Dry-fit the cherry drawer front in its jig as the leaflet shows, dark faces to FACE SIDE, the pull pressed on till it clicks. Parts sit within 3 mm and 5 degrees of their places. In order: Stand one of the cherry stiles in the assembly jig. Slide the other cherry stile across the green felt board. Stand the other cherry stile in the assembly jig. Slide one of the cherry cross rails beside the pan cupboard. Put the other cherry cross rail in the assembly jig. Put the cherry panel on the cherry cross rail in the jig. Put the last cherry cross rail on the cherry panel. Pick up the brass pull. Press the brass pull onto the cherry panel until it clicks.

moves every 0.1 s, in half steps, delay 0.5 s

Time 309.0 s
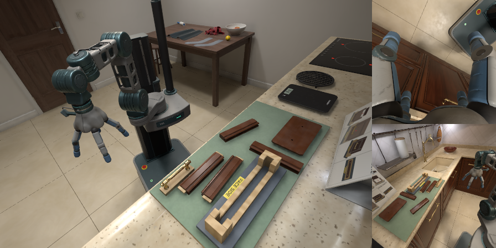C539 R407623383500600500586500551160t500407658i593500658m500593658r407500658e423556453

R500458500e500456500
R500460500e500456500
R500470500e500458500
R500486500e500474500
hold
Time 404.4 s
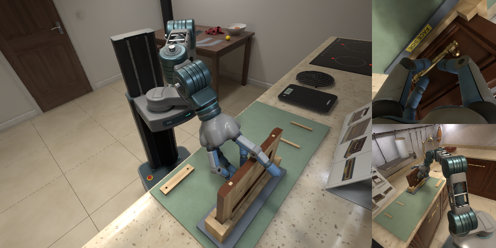C539 R524606331540582460559443443104t500477662i522500658m500600654r471500656e491546426

hold
Ri499500500r499500499
Rm500483504r495500498
Ri497500501r492500498
Ri497500501r492500498
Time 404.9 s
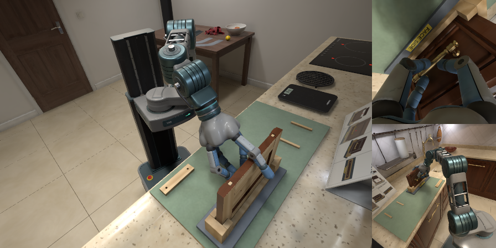C539 R524606331540582460559443443089t500477662i522500658m500586660r472500658e491546426

R503504495497500496500i497500501
R505506495495500495500t500527486i497500500r497500500
R505508495493500493500i500500498r506500501
R507508493491498491500i503500498
R507508493488498489500i505500498
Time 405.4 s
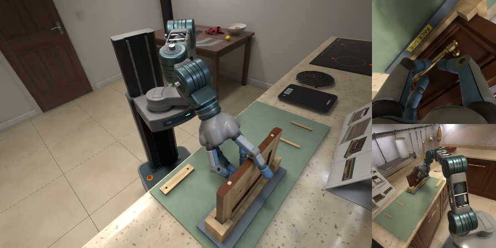C539 R524606331540583460559444442086t500478662i523500658m500584660r471500657e491546426

R509508493488498489500i504500498
R509508491488498487500i502500498m500482504
R509508491488498487500i499500500
R511508490488500487500i497500501
R511508488488500487500m500479505
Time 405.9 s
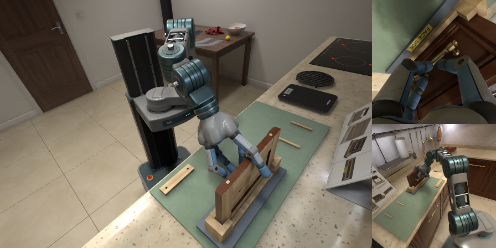C539 R523605332541581458558441444080t500484659i523500658m500583660r470500657e491545427

Ri498500501m500478505
Rm500477505
hold
R511508490i499500500m500479505
R502502498500500500500
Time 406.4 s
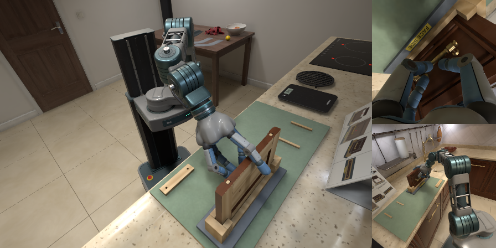C539 R523605332544577455555437446084t500484659i524500656m500587659r472500657e490545429

Ri498500500
hold
hold
hold
Rt500511494i501500500m500500501
